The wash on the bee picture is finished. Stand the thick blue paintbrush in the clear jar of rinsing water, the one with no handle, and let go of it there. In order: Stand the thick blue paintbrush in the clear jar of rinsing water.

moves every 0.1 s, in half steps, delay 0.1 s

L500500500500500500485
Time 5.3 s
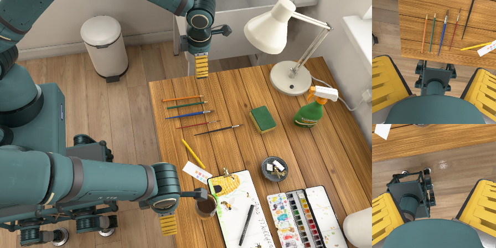C562 R494688292500600500520500402087e429587280 L515681401500600500520500402087e435606409

R495500497 L487514493501500496500
R490500495 L469536480501500489469
R482500489 L451558471503500484500
R475500487 L443574465504500480468
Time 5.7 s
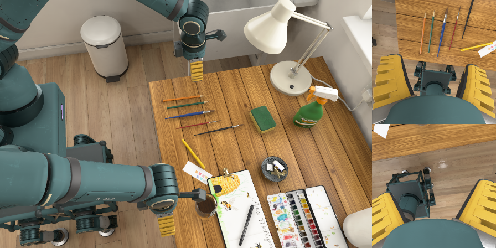C562 R492688291500600500520500402087e427586279 L509688398507600501520500402058e432602409

R472500486 L443586463504500478500
R472500486 L448590466504500478481
R472500486 L454594468506500479500
R472500484 L466600471506500479500
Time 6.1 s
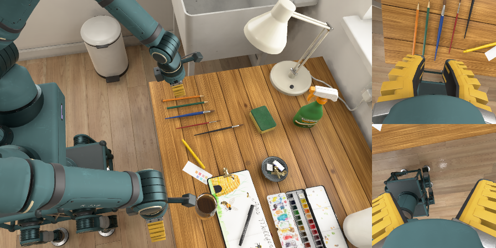C562 R486688288500600500520500402087e422585277 L498708391522597505520500402027e430599401

R472500484 L480604477504500480500
R472500486 L493608483502500480500
R477500488 L508594491502500485500
R480500489 L516574499501500491500
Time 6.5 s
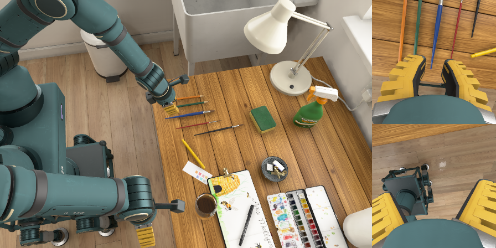C562 R480688284500600500520500402087e417583275 L496730387535594507520500402027e440609380

R487500493 L518548503503500495500
L508522504501500497500
R499500498
hold
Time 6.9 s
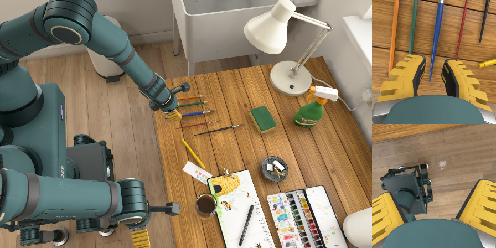C562 R478688283500600500520500402087e416583274 L498736387537593507520500402027e443615376

R500500500 L502500499
L520512502
L544532507
L552542511
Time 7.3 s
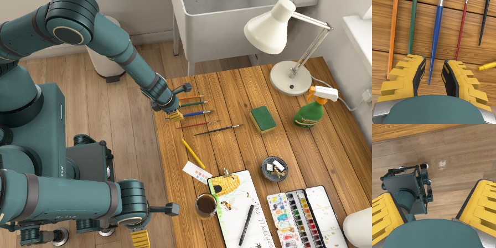C562 R478688283500600500520500402087e416583274 L502739388537593508520500402027e446619378

L541540510
L525530505
L511518501500500500482
L502512499
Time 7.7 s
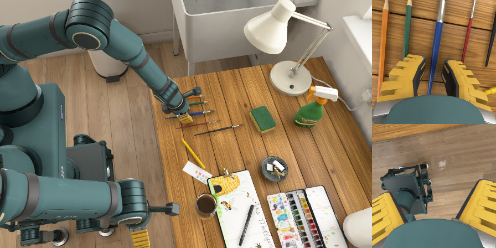C562 R478688283500600500520500402087e416583274 L508746389536593508520500402027e450626381

L498510501
L498510501
hold
hold
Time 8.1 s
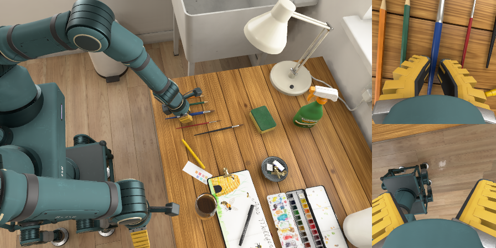C562 R478688283500600500520500402087e416583274 L509746389537593507520500402013e451626381

hold
hold
L499508503500500500495
hold
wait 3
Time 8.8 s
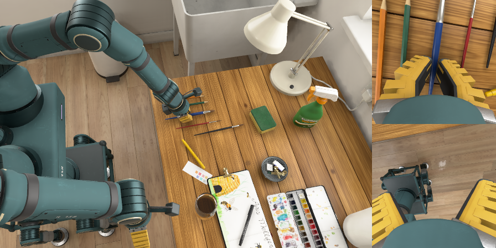C562 R478688283500600500520500402087e416583274 L508746389537593507520500402008e451626381

hold
L499494503
L500480500498498501500
L501456491492494507500
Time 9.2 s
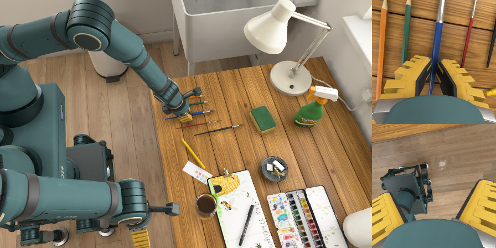C562 R478689284500600500520500402087e416583274 L508744389536593507520500402008e450625382

L503438482485488513500
L506424471480484517500
L506420458475482520500
L508416445474480523500
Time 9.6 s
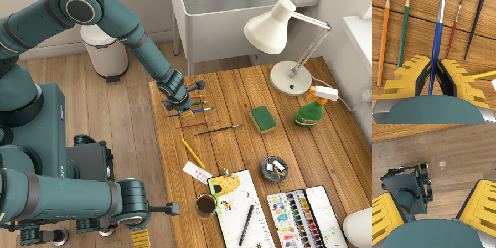C562 R478688283500600500520500402087e416583274 L509730383525597498531490406008e445617398

L506422437474480523500
L505430429473482521500
L505432423473480521500
L504440419474480523500e503506503
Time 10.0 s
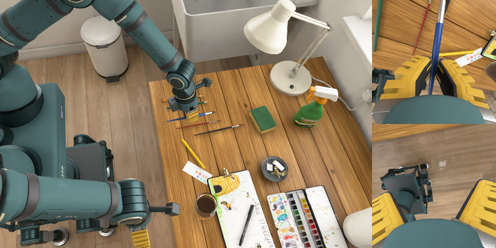C562 R478688284500600500520500402087e416583274 L510714369512598482547479414008e443614403

L506442410474480523500e509512495
L506450410476482522500
L506452406473482521500
L506456406473480521500
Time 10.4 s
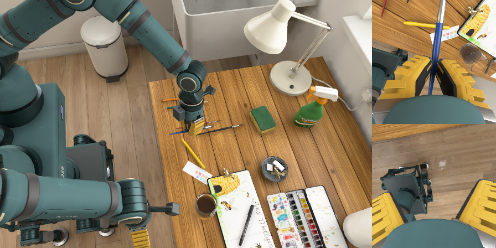C562 R478688283500600500520500402087e416583274 L511703350500594465562473427008e445617401

L508460405473480521500
L509466409475480520500
L508472412475480520500
L508474412473480521500
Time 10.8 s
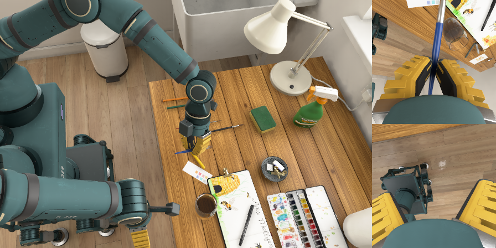C562 R478688283500600500520500402087e416583274 L513695330492585448577471442008e449622395

L509478415473480521500
L512482423473480521500
L511486427473480521500
L513490433473480521500
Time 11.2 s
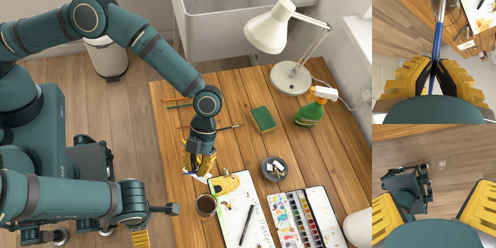C562 R478688283500600500520500402087e416583274 L515691313488571431588475460008e452629389

L513492441475480520500
L514498452473480521500
L513500462475482520500
L513504475476482518500
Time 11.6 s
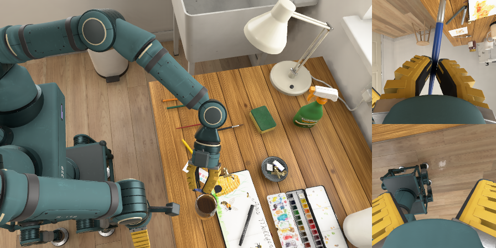C562 R478688283500600500520500402087e416583274 L518690302489556418596484476008e456638387

L512504486481484514500
L506504494488492508500
hold
hold
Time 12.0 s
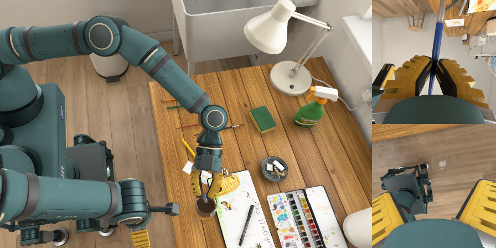C562 R478688283500600500520500402087e416583274 L519691300491547412598489484008e457642388

hold
L500524500
L500552500
L500580500
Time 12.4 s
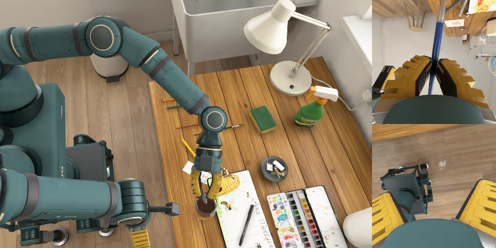C562 R478688283500600500520500402087e416583274 L519696300491547412598489484008e457645388

L500590500
L500586500
L500568500
L500550500
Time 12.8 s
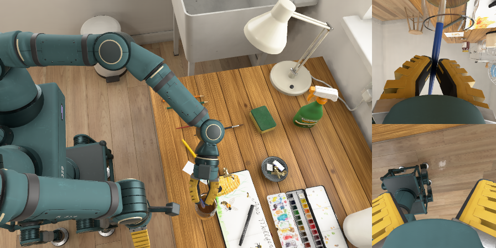C562 R478688284500600500520500402087e416583274 L519713300491547412598489484008e459656386

L498536501
L500524500
L500516500
hold
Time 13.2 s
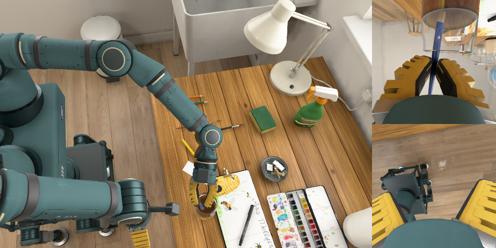C562 R478688283500600500520500402087e416583274 L519719300491547412598489484008e459661385

L500502500
hold
hold
L500500500500500500524
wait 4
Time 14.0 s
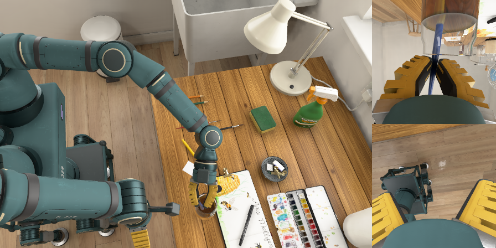C562 R478688283500600500520500402087e416583274 L519719300491547412598489484021e459661385

hold
L501496502500500500523
L502486518
L504472539500500500538
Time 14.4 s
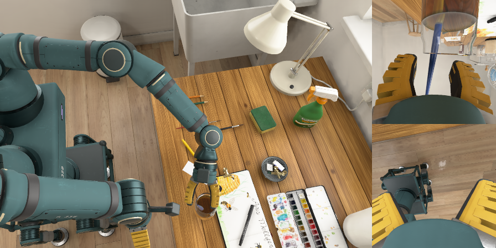C562 R478688283500600500520500402087e416583274 L519718301491547412598489484056e459660387

L506452561e496464556
L507438575e492452563
L508428579501500502500e488442556
L507426575e484444551
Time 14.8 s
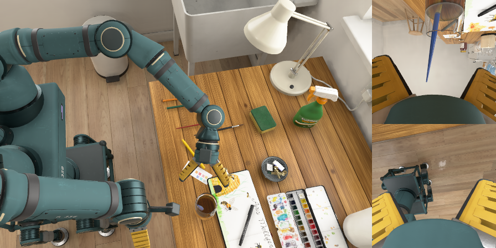C562 R478688284500600500520500402087e416583274 L521706316492547412598489485087e458650398

L505436563
L505448551
L503472524
L502490508
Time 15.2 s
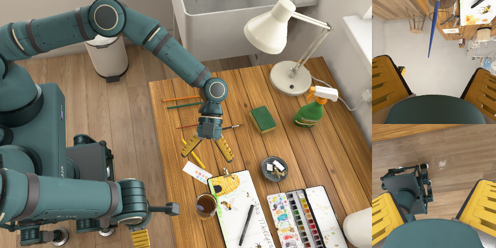C562 R478688284500600500520500402087e416583274 L522695326492547412598489485087e456642405

hold
hold
hold
L500500500
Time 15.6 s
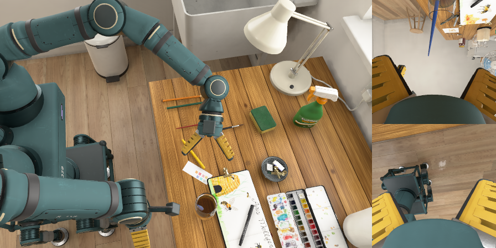C562 R478688284500600500520500402087e416583274 L522695326491547412598489484087e456642405

hold
hold
hold
hold
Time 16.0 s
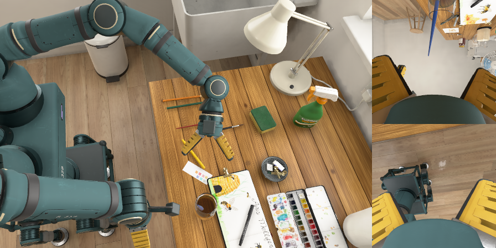C562 R478688283500600500520500402087e416583274 L522695326491547412598489484087e456642405

done
